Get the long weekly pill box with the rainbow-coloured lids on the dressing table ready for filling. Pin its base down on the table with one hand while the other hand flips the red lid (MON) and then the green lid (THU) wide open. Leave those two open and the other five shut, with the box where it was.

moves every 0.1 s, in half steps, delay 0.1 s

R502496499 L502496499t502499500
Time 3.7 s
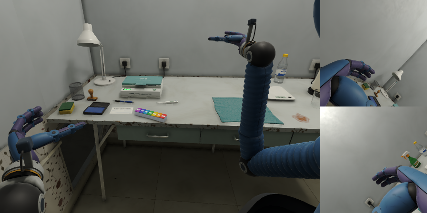C528 R565533471429494571571500571116t515473639i523611642m506611642r489611637e601658414 L434565361534495594594510466116t515527639i523389642m506389642r489389637e456678245

Lt499494502
Lt495495500
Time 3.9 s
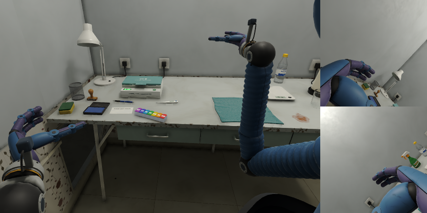C528 R565533471429494571571500571116t515473639i523611642m506611642r489611637e602658414 L434565361534495594594510466116t516526639i523389642m506389642r489389637e456678245

L501498498t492493501
Lt494488503
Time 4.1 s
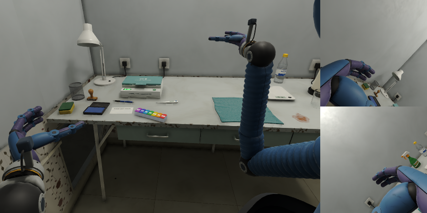C528 R565533471429494571571500571116t515473639i523611642m506611642r489611637e602658414 L434565361534495594594510466116t512521640i523389642m506389642r489389637e456678245

Lt498483505
hold
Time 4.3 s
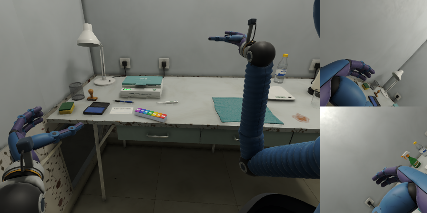C528 R565533471429494571571500571116t515473639i523611642m506611642r489611637e602658414 L434566361534495594594510466110t508514642i523389642m506389642r489389637e456678245

Lt501489503
Lt501492502
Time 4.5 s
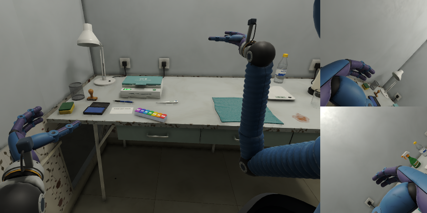C528 R565533471429494571571500571116t515473639i523611642m506611642r489611637e601658414 L434566361534495594594510466102t509506644i523389642m506389642r489389637e456678245

Lt501493502
Lt501491501
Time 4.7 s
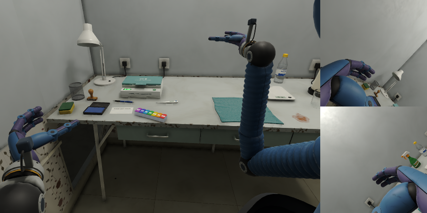C528 R565533471429494571571500571116t515473639i523611642m506611642r489611637e601658414 L434566361534495594594510466096t509500646i523389642m506389642r489389637e456678245

Lt502489501
Lt502487501
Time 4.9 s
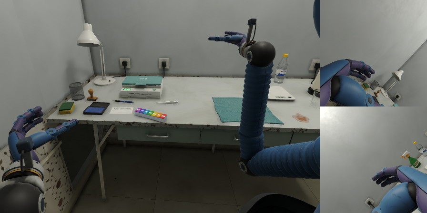C528 R565533471429494571571500571116t515473639i523611642m506611642r489611637e601658414 L434566361534495594594510466090t510494647i523389642m506389642r489389637e456678245

Lt501490501
Lt501492501
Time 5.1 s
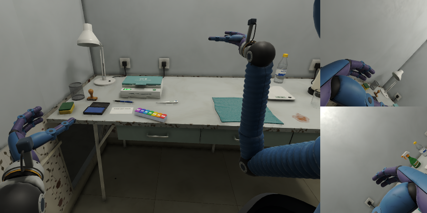C528 R565533471429494571571500571116t515473639i523611642m506611642r489611637e601658414 L434566361534495594594510466082t511486647i523389642m506389642r489389637e456678245

Lt502490500
L503494497t502486499
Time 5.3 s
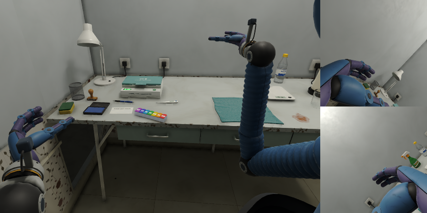C528 R565533471429494571571500571116t515473639i523611642m506611642r489611637e601658414 L434566361534495594594510466078t512482648i523389642m506389642r489389637e456678245

Lt503482499
Lt503481498
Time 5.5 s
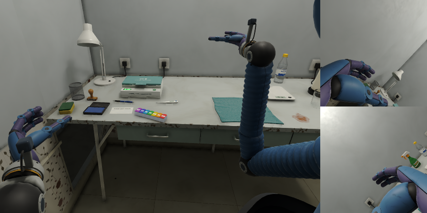C528 R565533471429494571571500571116t515473639i523611642m506611642r489611637e601658414 L434565361534495594594510466071t513475648i523389642m506389642r489389637e456678245

Lt502486498
Lt502486497
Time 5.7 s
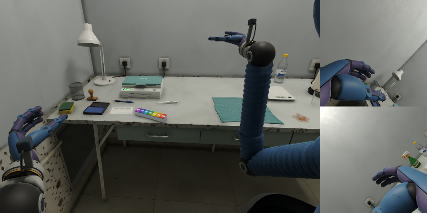C528 R565533471429494571571500571116t515473639i523611642m506611642r489611637e601658414 L434565361534495594594510466059t515463647i523389642m506389642r489389637e456678245

Lt503486497
Rt515499499i501515495m500510499r499511498 Lt502488497
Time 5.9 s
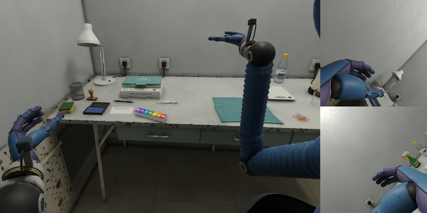C528 R565533471429494571571500571116t515473639i523611642m506611642r489611637e601658414 L434565361534495594594510466048t517452645i523389642m506389642r489389637e456678245

Rm499515497r497515496 Lt502488497
Rt515499499i501515494m498515496r495514495 Lt502488496
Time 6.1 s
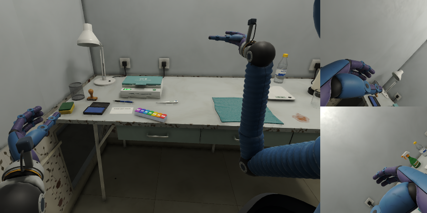C528 R565533471429494571571500571116t524472638i524619640m506617642r489618637e601658414 L434565361534495594594510466040t518444643i523389642m506389642r489389637e456678245

Rt515500498i501514493m498515495r496514494 Lt502488495
Rt515499498i501514493m499515495r497514493 Lt502489495
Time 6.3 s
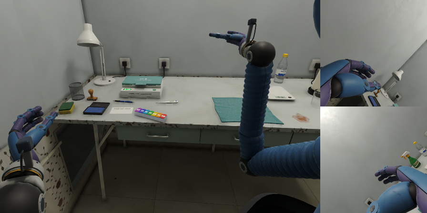C528 R565533471429494571571500571116t532472638i524628636m505627639r485627633e601658414 L434565361534495594594510466032t519437640i523389642m506389642r489389637e456678245

Rt515499497i501513492m500513495r499514493 Lt501494497
Rt515500497i501513491m500510496r499510494
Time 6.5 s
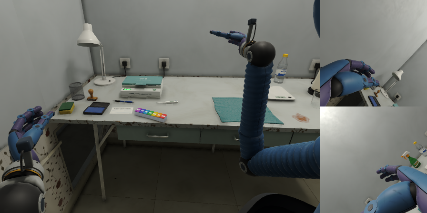C528 R565533471429494571571500571116t543471636i525638631m504637635r484637628e601658414 L434565361534495594594510466026t521430637i523389642m506389642r489389637e456678245

Rt515500496i501513490m500507497r499507496
Rt515501495i501512489m500506498r499506497
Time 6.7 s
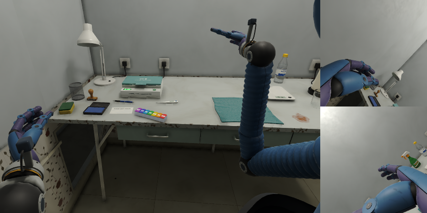C528 R565533471429494571571500571116t553471634i526647625m504644633r483644625e601658414 L434565361534495594594510466025t521429637i523389642m506389642r489389637e456678245

Rt514501495i501510491m500505499
Rt514502494i501508491m500504499r500504498
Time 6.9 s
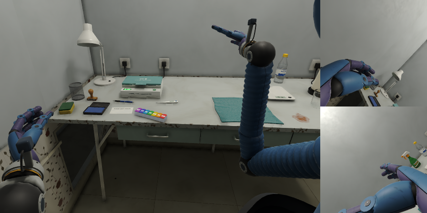C528 R565533471429494571571500571116t563471631i526654618m504647632r483648623e601658414 L434565361534495594594510466025t521429637i523389642m506389642r489389637e456678245

Rt514502494m500505498r500504498
Rt514502494i500504495m500505498r500504497
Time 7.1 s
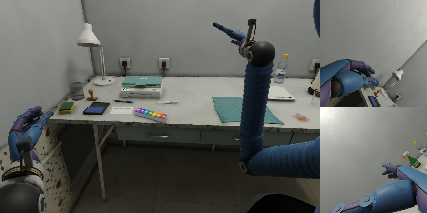C528 R565533471429494571571500571116t572473627i527659614m504650631r483650622e601658414 L434565361534495594594510466025t521429637i523389642m506389642r489389637e456678245

Rt513502493i500504494m500505498r500504497
Rt513502492m500504498r500504497
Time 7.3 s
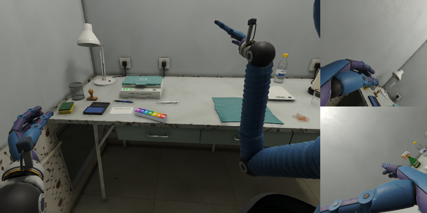C528 R565533471429494571571500571116t581475623i527660612m504654629r483653620e601658414 L434565361534495594594510466025t521429637i523389642m506389642r489389637e456678245

Rt513502492i501504495m500504498
R503494497t512503492i501504495m500504498r500503498 Lt501498499
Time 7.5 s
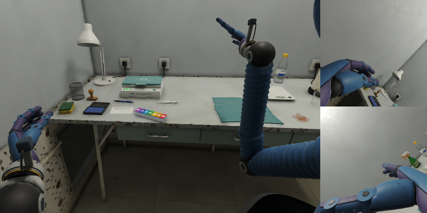C528 R565533471429494571571500571116t590475617i527660613m504656628r483656618e601658414 L434565361534495594594510466024t521428637i523389642m506389642r489389637e456678245

Rt512504491i501504494m500504498r500503498 Lt501496498
Rt512504491i500501498m500504498 Lt501495498
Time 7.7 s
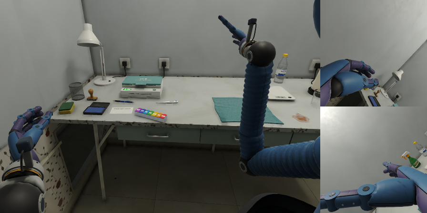C528 R565533471429494571571500571116t598478612i528663608m504660627r482657616e601658414 L434565361534495594594510466023t521427636i523389642m506389642r489389637e456678245

Rt511504491i500502498m500504498r499503498
Rt511504490i500504495m500504498r499503497 Lt500499500
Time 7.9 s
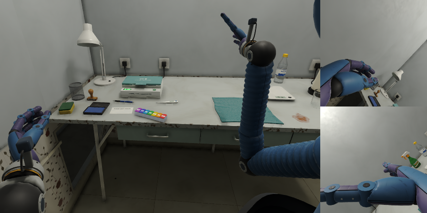C528 R565533471429494571571500571116t606480606i527662611m504662625r482659615e601658414 L434565361534495594594510466020t522424635i523389642m506389642r489389637e456678245

Rt510504489i500503496m500504497r499503497 Lt499503502
R497500497507496498500t510504489i500499501m500505496 L502500507501502504500t499504502
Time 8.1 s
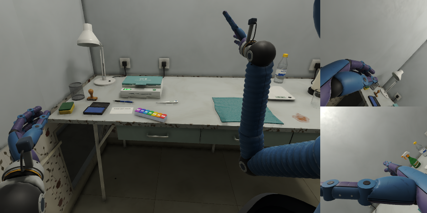C528 R565533471429494571571500571116t611482601i527664607m504664624r482661614e601658414 L434565361534495594594510466019t522423635i523389642m506389642r489389637e456678245

R490504499516490494500t509505489m500505496 L506504521499506510500t499504502
R481508501526482489500t509505489i500498503m500504497 L509512538497510516500
